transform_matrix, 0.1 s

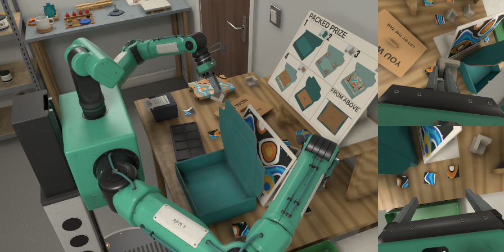R 576 -368 175, 1 22 -98, 100 0 1, 110. L 544 200 219, 23 -51 -83, -57 -76 31, 15. Base. Camera 78 -969 1020, 21 76 -62, 94 -33 -7
right matrix: 0.002 1.000 0.010 0.576 0.976 -0.004 0.217 -0.368 0.217 0.010 -0.976 0.175; gripper: 0.110
left matrix: 0.789 -0.572 0.226 0.544 -0.404 -0.759 -0.511 0.200 0.463 0.312 -0.829 0.219; gripper: 0.015
base: 0.000 0.000 0.000

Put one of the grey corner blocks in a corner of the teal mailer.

right matrix: 0.002 1.000 0.010 0.576 0.976 -0.004 0.218 -0.369 0.218 0.009 -0.976 0.175
left matrix: 0.803 -0.566 0.185 0.496 -0.426 -0.764 -0.484 0.179 0.416 0.310 -0.855 0.255; gripper: 0.000
